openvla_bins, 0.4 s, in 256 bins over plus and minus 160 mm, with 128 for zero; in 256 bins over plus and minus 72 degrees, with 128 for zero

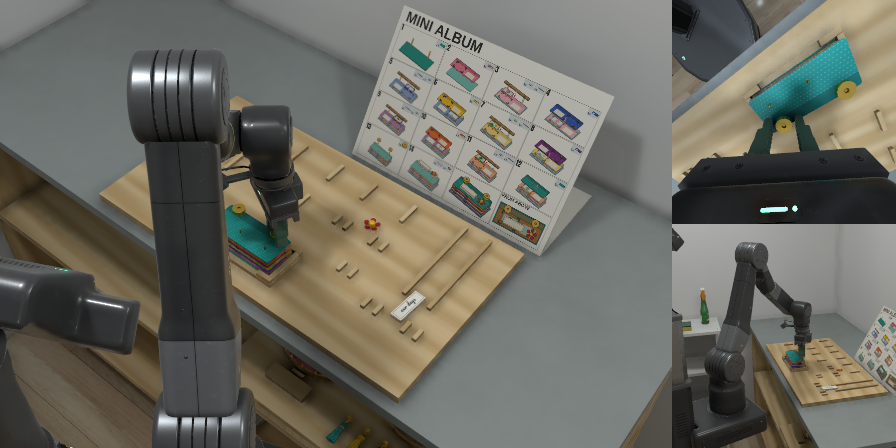R -99 14 1438, 1 68 74, -38 -68 63, 31. Camera 1145, 0 -68 -74

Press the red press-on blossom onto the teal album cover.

130 113 113 128 127 127 87
